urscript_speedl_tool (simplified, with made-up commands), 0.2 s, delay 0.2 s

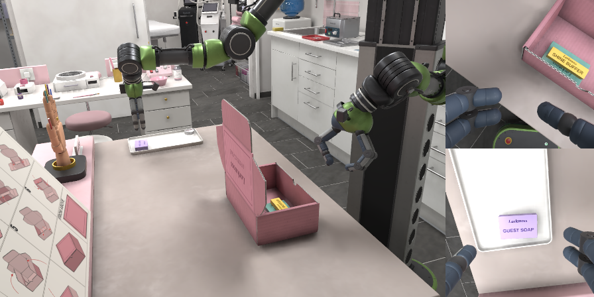R -316 421 1280, 1 100 0, 24 0 -97, 97, tips 0 -58 145, 12 56 146, -12 56 147. L 243 400 791, -29 90 -32, -73 0 68, 34, tips 0 26 129, 12 -26 130, -12 -25 131. Base. Camera 527, -2 39 92, 100 5 0

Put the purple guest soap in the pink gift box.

right: speedl(in_tool([-0.002, 0.000, 0.000, 0.00, 0.00, 0.00]), a=5)
right: rq_move(58)
right: set_thumb([0.000, 0.000, 0.000])
right: set_index([0.000, 0.000, 0.000])
right: set_middle([0.000, 0.000, 0.000])
left: speedl(in_tool([0.000, 0.000, 0.000, 0.00, 0.00, 0.00]), a=5)
left: rq_move(185)
left: set_thumb([0.000, 0.000, 0.000])
left: set_index([0.000, 0.000, 0.000])
left: set_middle([0.000, 0.000, 0.000])
set_base([0.000, 0.000, 0.00])
